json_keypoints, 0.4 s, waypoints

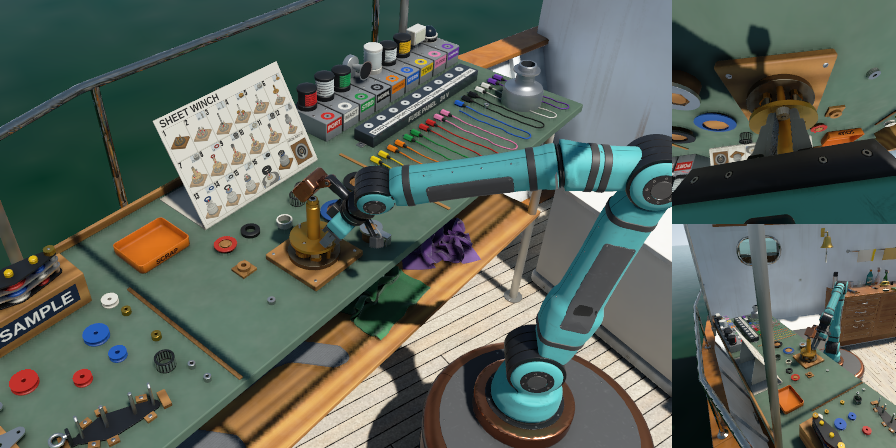R 440 358 89, 48 20 -85, -39 92 0, 18. Base. Camera -597 1037 1168, 64 -43 -64, -56 -83 0
{"arm": {"points": [382.1, 333.4, 191.3, 447.5, 340.5, 89.2, 433.0, 375.1, 89.2]}, "base": [0.0, 0.0, 0.000]}

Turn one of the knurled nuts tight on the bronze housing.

{"arm": {"points": [380.3, 378.0, 189.6, 438.0, 349.0, 87.9, 444.0, 368.5, 87.8]}, "base": [0.1, -1.1, 0.000]}
